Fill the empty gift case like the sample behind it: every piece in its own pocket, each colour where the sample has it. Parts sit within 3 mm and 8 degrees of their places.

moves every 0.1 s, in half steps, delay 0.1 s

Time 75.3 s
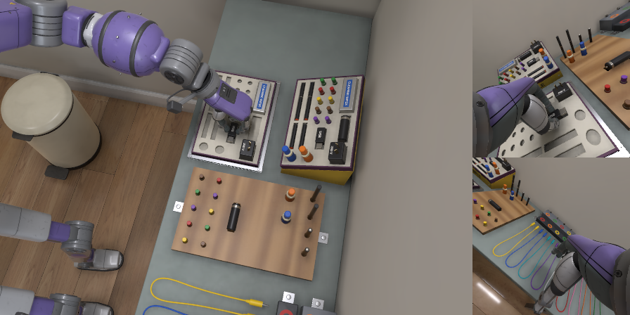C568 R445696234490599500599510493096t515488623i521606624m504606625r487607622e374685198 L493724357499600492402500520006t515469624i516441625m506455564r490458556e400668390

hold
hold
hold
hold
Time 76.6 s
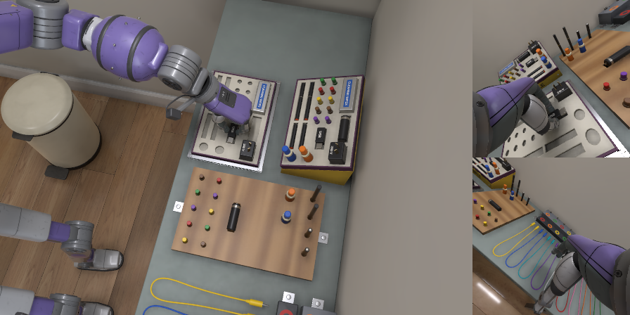C568 R445696234490599500599510493096t515488623i521606624m504606625r487607622e374685198 L493724356499600499402500520006t515469624i516441625m506455564r490458556e400669390

Lt500501500i500498500
Lt500502500i500497500
L500500500t500502500i499496500
L500490500503500499500t500509500i499487500m500500502r500501504
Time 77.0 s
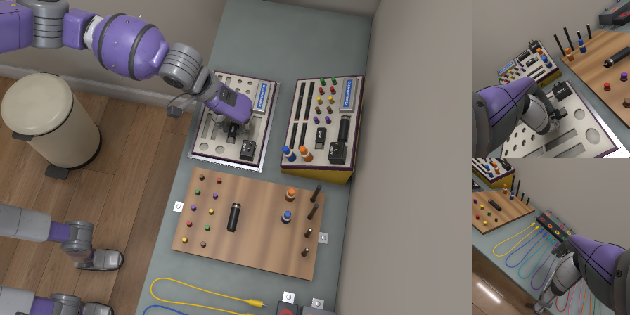C568 R445696234490599500599510493096t515488623i521606624m504606625r487607622e374685198 L493724357498600497402499520009t515471624i516440625m506455564r490458556e400669390

L500476496t500511500i499482500m500503504r500501505
L500454482503500499500t500508500i500487500m500501507r500501506
L500440464i500495500m500500506r500501506
L502440438i500501500m500499506
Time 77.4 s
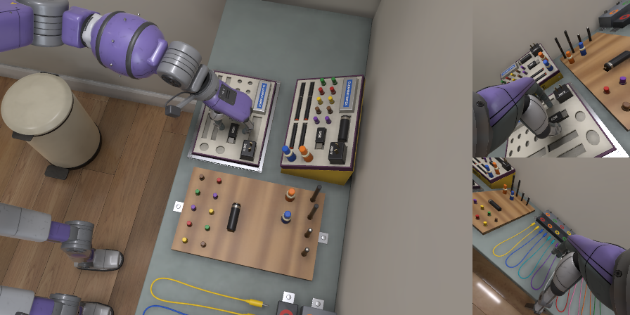C568 R445696234490599500599510493096t515488623i521606624m504606625r487607622e374685198 L493719355499600499402499520025t515481624i515424625m506457567r490459561e401668391

L501452413500502500500m500500504r500501503
L501468395
L500480393r500500501
L500494393
